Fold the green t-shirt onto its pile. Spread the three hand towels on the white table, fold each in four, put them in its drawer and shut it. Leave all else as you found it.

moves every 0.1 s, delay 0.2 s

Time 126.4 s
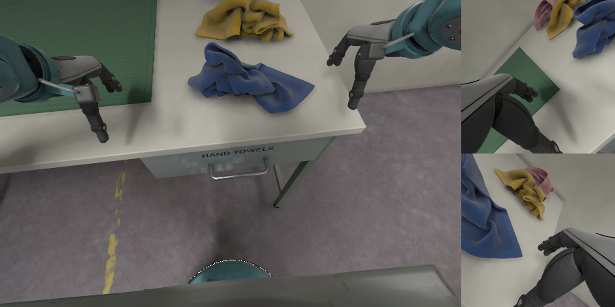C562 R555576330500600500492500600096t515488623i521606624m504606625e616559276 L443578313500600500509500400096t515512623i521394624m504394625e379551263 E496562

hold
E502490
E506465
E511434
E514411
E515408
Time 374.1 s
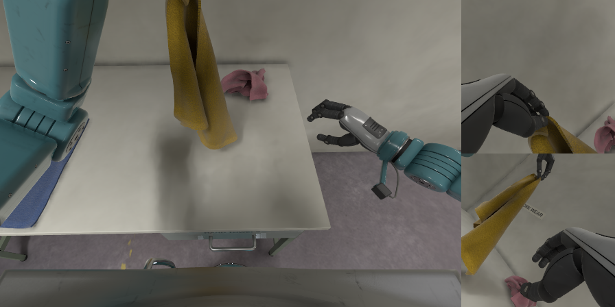C557 R552600331452570552452429551039t515520625i521574625m504574625e629565240 L484534347510585552493553415000t514457623i522448624m503445625e429562301 E500557

L502498499496488499500e490463507
L501499498496489499500e480447506
L500499498496489498500e479440502
L499499499496488498500e489446499
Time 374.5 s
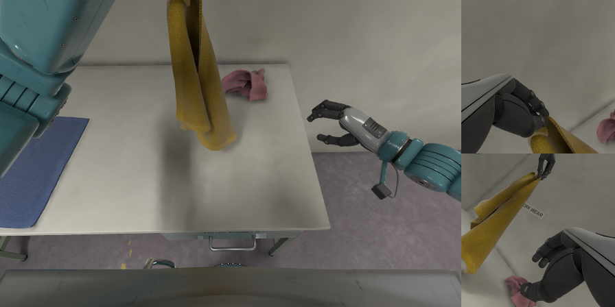C557 R552600331452570552452429551039t515520625i521574625m504574625e629565240 L484534347503588548508548413000t514457623i522448624m503445625e428551304 E500557

L500498499496488498500e498452497
Re500501499 L501499499496488498500e502457495
L501498499496488498500e504461494
L501498499496489498500e509466494
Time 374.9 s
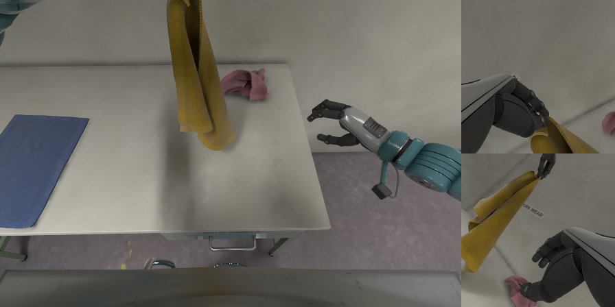C557 R552600331452570552452429551039t515520625i521574625m504574625e629565240 L484534346497590544523544413000t514457623i522448624m503445625e422528304 E500557

L500499499496489498500e511471494
L500499499496488498500e511472493
L500499499497488498500e512475493
L500498499497488498500e513480494
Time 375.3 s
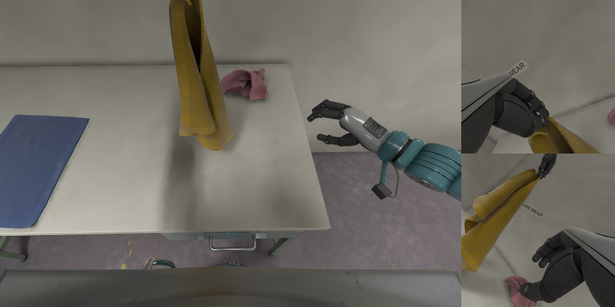C557 R552600331452570552452429551039t515520625i521574625m504574625e629565239 L483534346492592538541537417000t514457623i522448624m503445626e425513302 E500557

L500499498498488497500e513482494
L500499498499488496500e511484494
L500499499500489496500e510486494
L500499499499489496500e510487494
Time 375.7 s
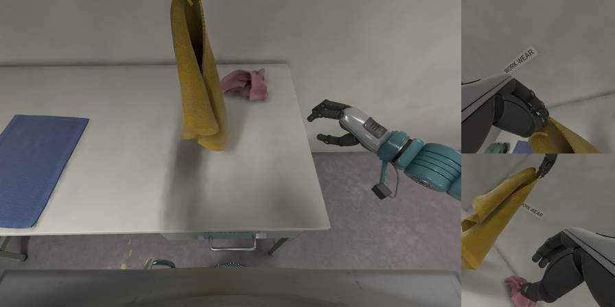C557 R552600331452570552452429551039t515520625i521574625m504574625e629565239 L483533345490594533557533424000t514457623i522448624m503445626e430504299 E500557

L500500498499488496500e512487494
L500499498499488496500e511489495
L500499499500488496500e511491495
L500499499500488495500e510491495
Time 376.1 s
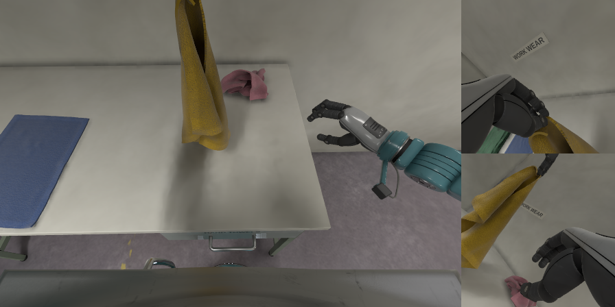C557 R552600331452570552452429551039t515520625i521574625m504574625e629565239 L483533344490595530571528435000t514457623i522448624m503444626e435498296 E500557

L500499498499488495500e510492495
L500499498499488496500e509493495
L500500498499488496500e511493495
L500500499500488496500e510493495
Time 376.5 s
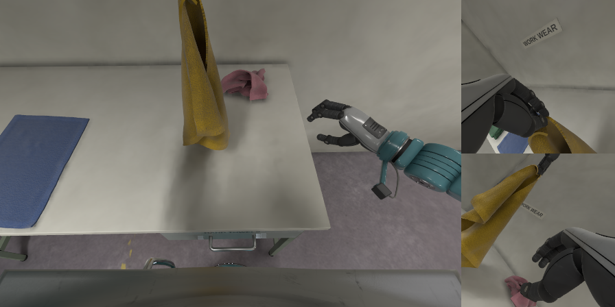C557 R552600331452570552452429551039t515520625i521574625m504574625e629565239 L483533344491596528581523447000t514457623i522448624m503444626e439495294 E500557

L499499499500488496500e510494495
L499499499499488496500e510495496
L500499499499488496500e510496496
L500500498499488496500e510496496
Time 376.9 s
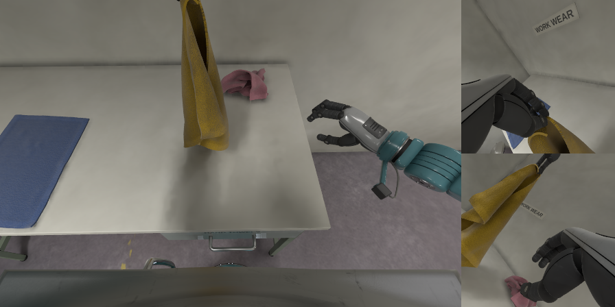C557 R552600331452570552452429551039t515520625i521574625m504574625e629565240 L483533343492596526591518462000t514457623i522448624m503444626e444492292 E500557

L500500498500488496500e509497496
L499499499500488496500e509496496
L499499499499488496500
L500499499499489496500e509498497
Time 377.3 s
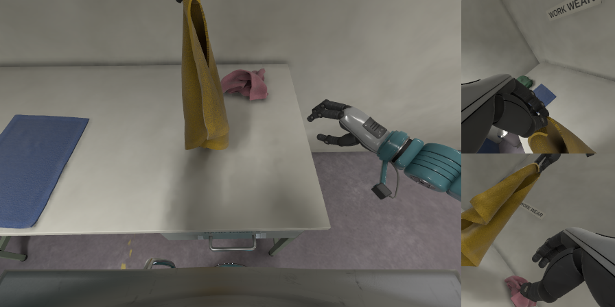C557 R552600331452570552452429551039t515520625i521574625m504574625e629565239 L483533342494597524597511480000t514457623i522448624m503444626e448490291 E500557

L500500500499489496500e509498496
L500500499500488495500e509497496
L500500499500488495500e509497496
L499499500500489496500
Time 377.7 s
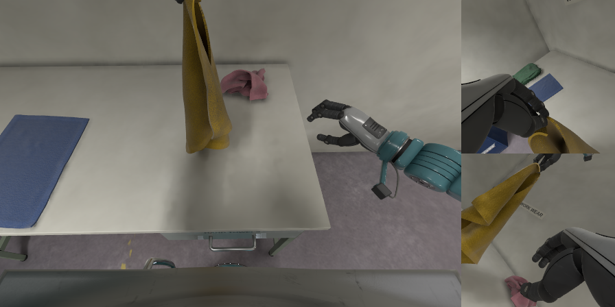C557 R552600331452570552452429551039t515520625i521574625m504574625e629565239 L483533342496598522600505497000t514457623i522448624m503444626e451489289 E500557

L500499500499493498500
hold
hold
hold
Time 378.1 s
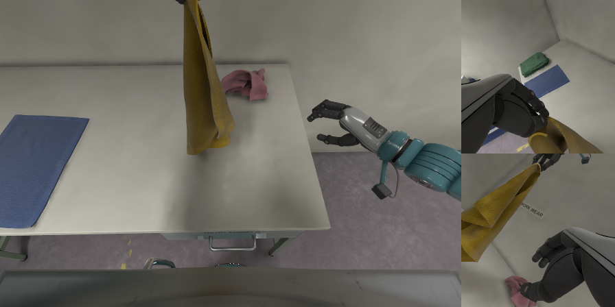C557 R552600331452570552452429551039t515520625i521574625m504574625e629565239 L483532342498598521600500510000t514457623i522448624m503444626e454489289 E500557

hold
hold
hold
hold
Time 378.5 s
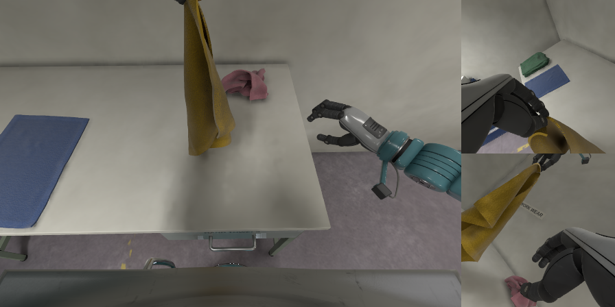C557 R552600331452570552452429551039t515520625i521574625m504574625e629565239 L483533342498598521600500510000t514457623i522448624m503444626e455489289 E500557

hold
hold
hold
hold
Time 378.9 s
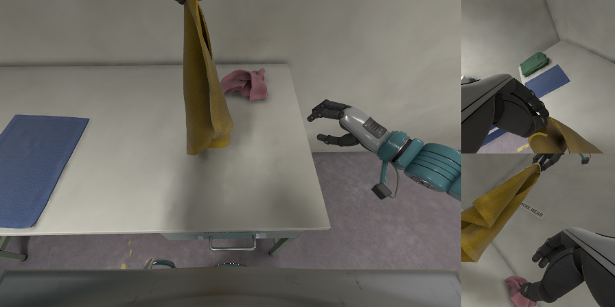C557 R552600331452570552452429551039t515520625i521574625m504574625e629565239 L483533342498598521600500510000t514457623i522448624m503444626e455489289 E500557

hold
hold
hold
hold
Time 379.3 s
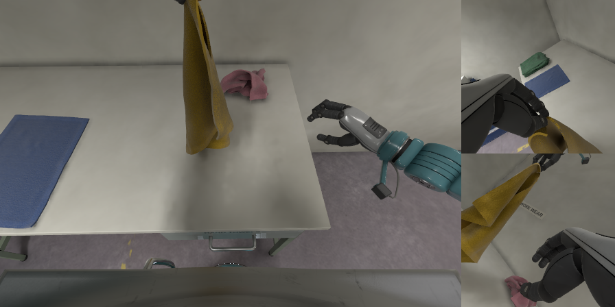C557 R552600331452570552452429551039t515520625i521574625m504574625e629565239 L483533342498598521600500510000t514457623i522448624m503444626e455489289 E500557

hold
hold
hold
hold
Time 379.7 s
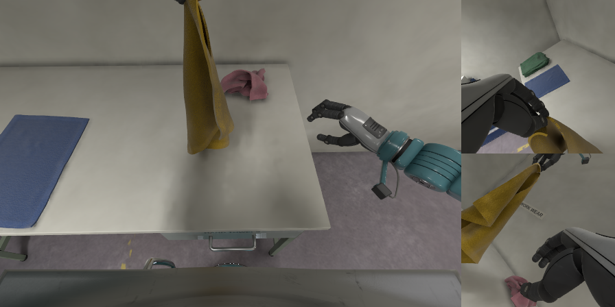C557 R552600331452570552452429551039t515520625i521574625m504574625e629565239 L483533342498598521600500510000t514457623i522448624m503444626e454489289 E500557

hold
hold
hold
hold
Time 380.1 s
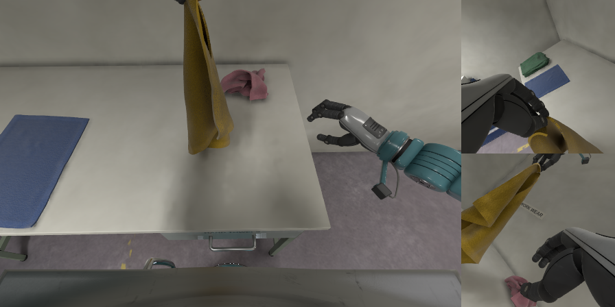C557 R552600331452570552452429551039t515520625i521574625m504574625e629565239 L483533342498598521600500510000t514457623i522448624m503444626e454489289 E500557

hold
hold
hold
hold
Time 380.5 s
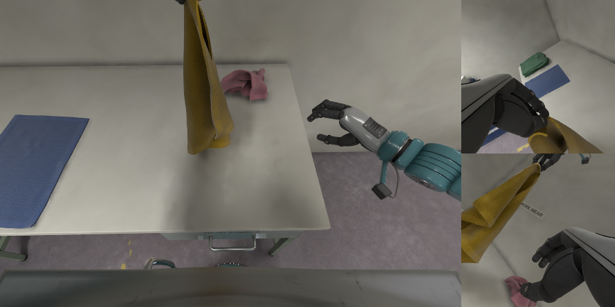C557 R552600331452570552452429551039t515520625i521574625m504574625e629565239 L483533342498598521600500510000t514457623i522448624m503444626e454489289 E500557

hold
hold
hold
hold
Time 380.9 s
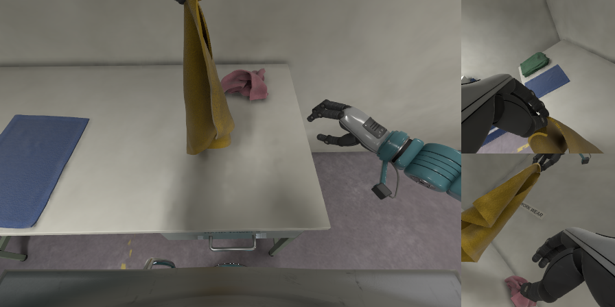C557 R552600331452570552452429551039t515520625i521574625m504574625e629565239 L483533342498598521600500510000t514457623i522448624m503444626e454489289 E500557

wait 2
R498499500497504504500t500499500i500501500m500501500 L500500501
R497499500495508508500 L500500502501499500500
R496499500495510510500i500501500m500501500 L499500502
R497498500495511510500t500499500i500501500m500501500 L500500502
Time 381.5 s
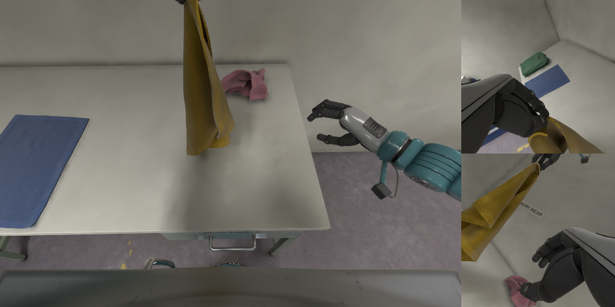C557 R552599331451570552454429553040t515519625i521574625m504574625e629567239 L483533342498598521600500510000t514457623i522448624m503444626e455489289 E500557

R497497500494511509500 L500500503
R496497500495510509500t500499500i500501500m500501500 L500500503
R496497500495510509500t500499500 L500500503501500500500
R496497500495511510500t500498500i500501500m500501500 L500500503
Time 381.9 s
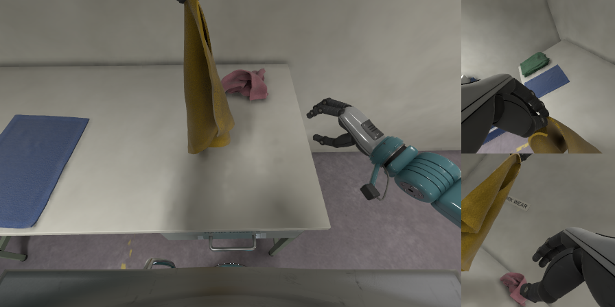C557 R550599331450568554474429565042t515518625i521575625m504575625e622579231 L483533343497598522599500511000t514457623i522448624m503444626e455490289 E500557

R496497500495511510500t500499500 L500500503
R496497500495510509500t500499500i500501500m500501500 L500499503
R495496501495510509500i500501500 L500499503501500500500
R495496500494511509500t500499500i500501500m500501500 L500500504
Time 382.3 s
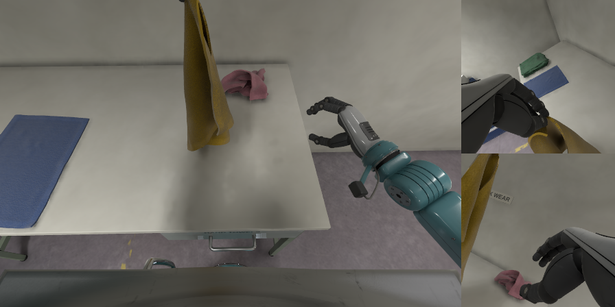C557 R549597331449565556492431572044t515517625i521576625m504576626e610592225 L483533344497597522599500511000t514457623i522448624m503444626e456491290 E500557

R495496500494511510500i500501500 L500500504
R495496500495510510500t500498500i500501500m500501500 L500500504
R494496501495510509500i500501500 L500500504
R493496500495510509500i500501500m500501500 L500500504501500500500
